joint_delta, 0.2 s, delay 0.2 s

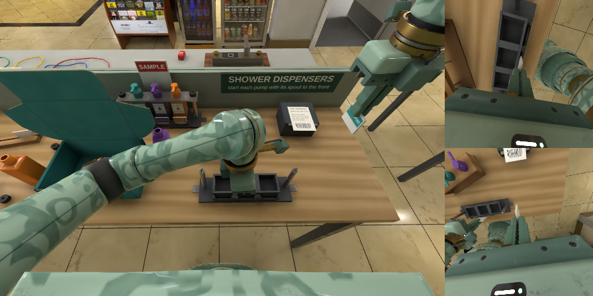R joints 98 59 -71 118 151 -136 -73, 411 -268 1099, 1 0 -100, 8 -100 0, 3. L joints 55 5 -68 111 105 -138 -129, 338 -55 907, 0 -15 -99, -100 -1 0, 3. Torso joints 325. Base. Head 0 55. Camera 143 0 1350, 57 0 -82, 0 -100 0

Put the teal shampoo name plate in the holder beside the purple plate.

R501499500500500500501497 L472486499479456511472497
